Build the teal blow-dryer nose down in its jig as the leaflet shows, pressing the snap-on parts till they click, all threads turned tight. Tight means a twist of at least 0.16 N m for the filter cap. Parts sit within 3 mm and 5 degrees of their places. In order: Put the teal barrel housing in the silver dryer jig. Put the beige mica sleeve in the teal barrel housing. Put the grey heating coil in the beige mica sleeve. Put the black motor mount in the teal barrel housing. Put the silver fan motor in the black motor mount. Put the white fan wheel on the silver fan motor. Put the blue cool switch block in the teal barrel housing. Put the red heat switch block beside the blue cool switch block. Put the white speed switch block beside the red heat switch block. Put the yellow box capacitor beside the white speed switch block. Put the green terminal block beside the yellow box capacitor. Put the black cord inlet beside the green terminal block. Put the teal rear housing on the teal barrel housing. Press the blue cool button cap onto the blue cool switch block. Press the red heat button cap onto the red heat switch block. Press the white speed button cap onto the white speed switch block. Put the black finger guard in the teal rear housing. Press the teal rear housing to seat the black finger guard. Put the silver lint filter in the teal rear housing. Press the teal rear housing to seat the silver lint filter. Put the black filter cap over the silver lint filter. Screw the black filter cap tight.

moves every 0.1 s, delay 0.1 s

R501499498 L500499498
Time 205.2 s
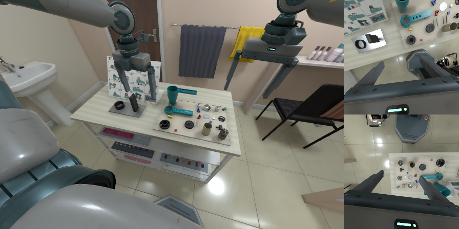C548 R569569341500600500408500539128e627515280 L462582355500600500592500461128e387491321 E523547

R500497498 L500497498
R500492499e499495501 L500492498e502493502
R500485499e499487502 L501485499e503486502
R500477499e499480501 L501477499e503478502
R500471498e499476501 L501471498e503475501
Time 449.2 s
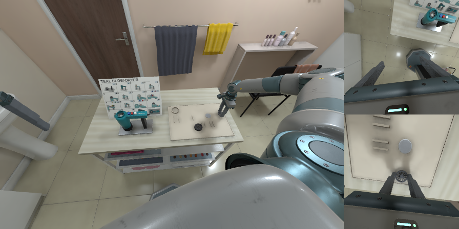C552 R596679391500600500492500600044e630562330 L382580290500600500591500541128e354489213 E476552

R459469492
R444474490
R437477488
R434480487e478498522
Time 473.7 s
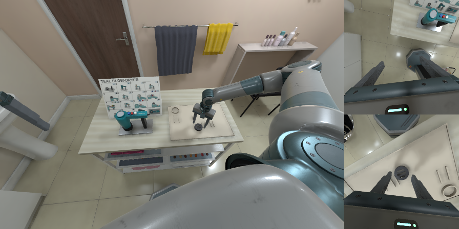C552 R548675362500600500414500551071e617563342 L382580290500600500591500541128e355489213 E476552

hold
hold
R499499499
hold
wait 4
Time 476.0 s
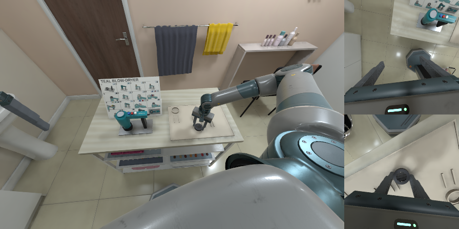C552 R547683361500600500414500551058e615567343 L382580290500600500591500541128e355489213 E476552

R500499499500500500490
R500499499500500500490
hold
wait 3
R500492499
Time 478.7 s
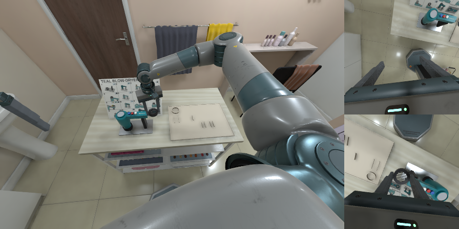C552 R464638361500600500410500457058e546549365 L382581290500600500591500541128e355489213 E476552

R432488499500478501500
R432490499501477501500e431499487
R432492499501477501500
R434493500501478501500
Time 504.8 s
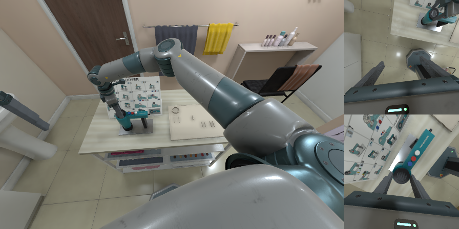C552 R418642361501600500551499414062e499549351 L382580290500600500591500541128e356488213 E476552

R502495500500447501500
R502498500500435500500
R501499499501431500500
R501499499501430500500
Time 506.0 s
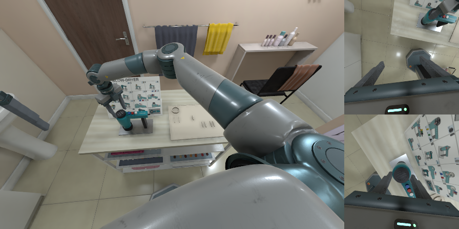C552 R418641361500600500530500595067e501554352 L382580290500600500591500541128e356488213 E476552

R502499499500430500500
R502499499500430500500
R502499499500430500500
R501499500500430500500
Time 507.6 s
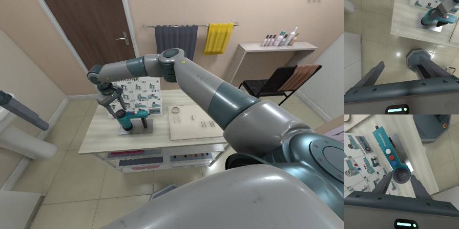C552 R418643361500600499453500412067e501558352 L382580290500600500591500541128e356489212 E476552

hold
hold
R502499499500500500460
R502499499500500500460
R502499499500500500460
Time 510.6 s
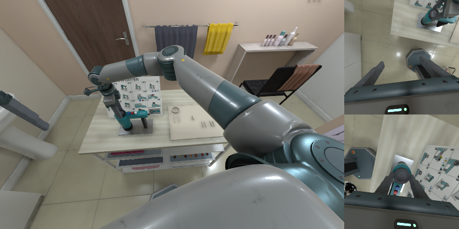C552 R418643361500600500485500599057e501555352 L382580290500600500591500541128e356489213 E476552

R502499499500534500500
R502499499500534500500
R502499499500533500500
R502499499500497500500
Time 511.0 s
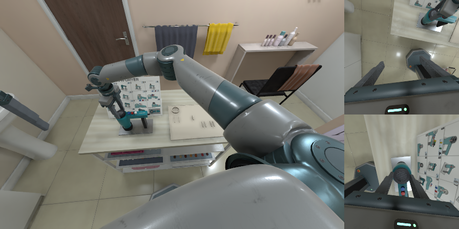C552 R418643361500600500525500597057e501555352 L382580290500600500591500541128e356489212 E476552

hold
hold
hold
R501499500500498500500
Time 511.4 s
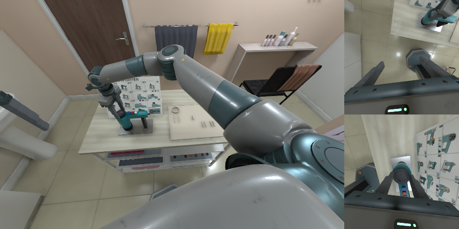C552 R418643361500600500518500598057e501555352 L382580290500600500591500541128e356489213 E476552

hold
R501499500500502500500
R501499500500506500500
R501499500500509500500
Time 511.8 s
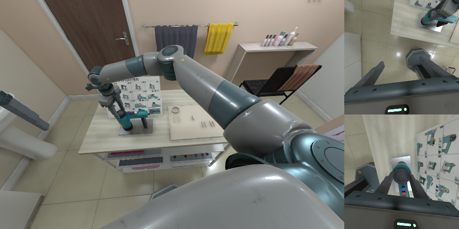C552 R418643361500600500519500598057e501555352 L382580290500600500591500541128e356489213 E476552

R502499499500510500500
hold
hold
R502499499500502500500
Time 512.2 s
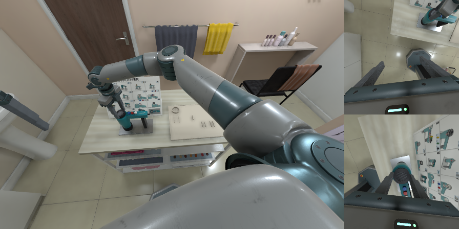C552 R418643361500600500527500596057e501555352 L382580290500600500591500541128e356489213 E476552

hold
hold
R502499499500504500500
R502499499500506500500
hold
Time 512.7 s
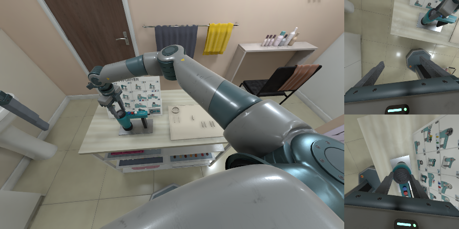C552 R418643361500600500530500595057e501555352 L383580290500600500591500541128e356489212 E476552

hold
hold
R501499499500501500510
R501499499500501500505
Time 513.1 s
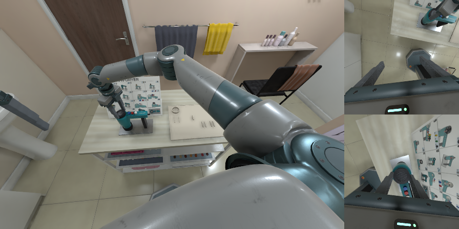C552 R418643361500600500532500595066e501555352 L382580290500600500591500541128e356489213 E476552

hold
hold
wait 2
R502493499
R502485499
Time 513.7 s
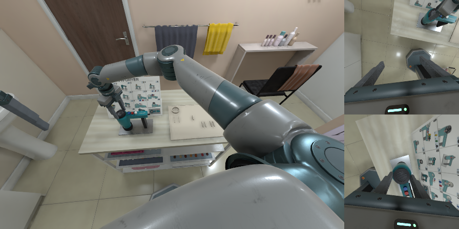C552 R418643361500600500533500594062e501555352 L382580290500600500591500541128e356489213 E476552

R504471498500498500500
R507460495500496500540
R515450489500490500540
R522446483500484500540
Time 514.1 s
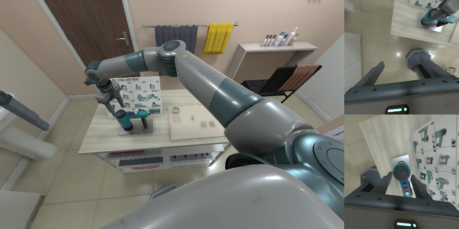C552 R419633360500600500530500595098e504547353 L383580290500600500591500541128e356489212 E476552

R528445480500480500526
R529446478500478500500
R528449479500479499500
R525454480499481499500
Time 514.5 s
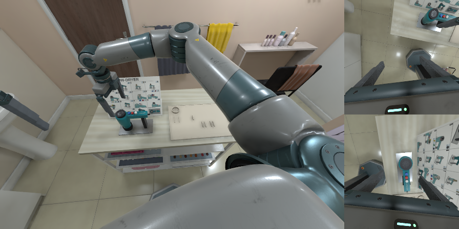C552 R427615354499600501508499600128e514535357 L382580290500600500591500541128e355489213 E476552

R520465485499486499500
R514476489499490499500
R508487494
R504494497
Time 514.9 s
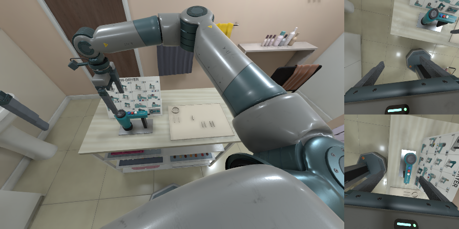C552 R433604349500600501491499600128e518530357 L382580290500600500591500541128e355489213 E476552

hold
hold
hold
hold
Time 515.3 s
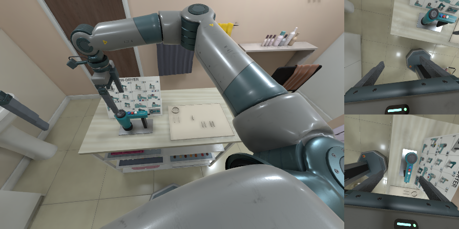C552 R433603349500600500490500600128e518530357 L382580290500600500591500541128e356489213 E476552

hold
hold
hold
hold
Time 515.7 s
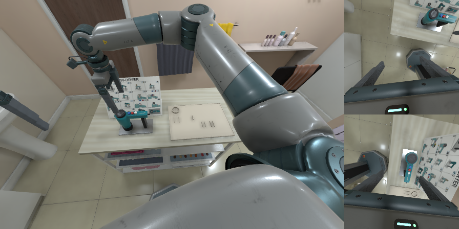C552 R433603349500600500490500600128e518530357 L382580290500600500591500541128e355489213 E476552

R502499499
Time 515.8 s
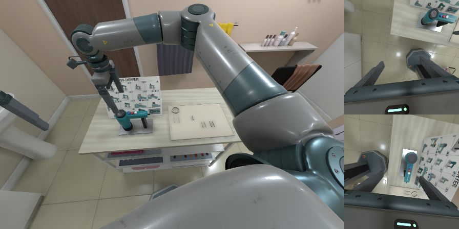C552 R433603349500600500490500600128e518530357 L382580290500600500591500541128e356489213 E476552

done
